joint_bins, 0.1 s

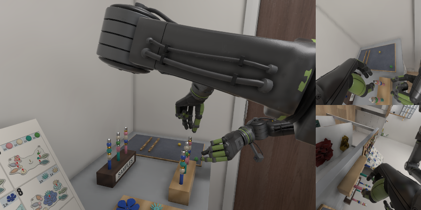R joints 72 11 -97 64 -19 41 8, 508 170 90, 46 81 -37, -87 50 1, 16, tips 15 25 125, 15 69 126, 6 43 74, -10 41 66, -22 39 60. L joints 110 49 -112 110 63 -67 77, 532 217 190, 1 0 -100, -99 -14 -1, 20, tips 15 -29 124, 24 -64 126, 6 -65 125, -10 -41 66, -22 -39 59. Torso joints 470. Base. Camera -65 479 404, 95 -22 -21, -22 -97 3

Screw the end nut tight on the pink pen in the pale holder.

128 128 128 128 128 128 128 42 128 128 128 128 128 128 128 128 128 128 128 128 128 128 128 126 118 130 122 132 108 154 54 128 128 128 128 128 128 128 128 128 128 128 128 128 128 128 128 128 128 128
